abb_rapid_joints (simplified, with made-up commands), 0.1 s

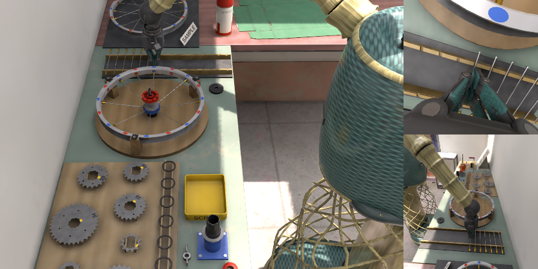R joints 123 25 3 84 -26 -39 80, 819 -458 39, 1 -1 -100, 98 19 1, 1. Torso joints 788. Base. Camera 375 949 1130, 12 -69 -72, -98 -18 0
MoveAbsJ [122.9,25.1,2.9,84.2,-26.4,-38.8,80.0], v10, fine, tool0;
g_MoveTo 0.7;
Set_torso [787.5];
Set_base [0.0,0.0,0.0];

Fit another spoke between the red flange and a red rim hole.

MoveAbsJ [123.4,25.1,2.7,84.5,-26.3,-38.9,80.0], v20, fine, tool0;
g_MoveTo 0.0;
